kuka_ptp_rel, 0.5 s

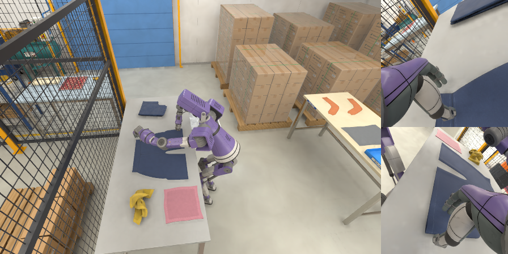R joints 63 57 -35 116 96 -82 -56, 396 -176 839, 0 0 -100, -15 99 0, 56, tips 15 11 124, 21 82 125, 4 82 125, -12 83 122. L joints 102 16 -60 43 71 -57 -18, 725 99 840, 0 0 -100, -80 59 0, 56, tips 15 -11 124, 21 -82 126, 4 -83 125, -12 -83 121. Torso joints 364. Base. Camera -188 1253 2262, 23 -70 -68, -95 -32 1

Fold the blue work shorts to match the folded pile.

R: PTP_REL {A1 -1.25, A2 -0.37, A3 -0.60, A4 -0.71, A5 -1.16, A6 1.09, A7 -1.17}
R: GRIP(56.2)
L: PTP_REL {A1 -1.01, A2 -0.52, A3 0.26, A4 -1.41, A5 0.02, A6 1.26, A7 -1.33}
L: GRIP(56.2)
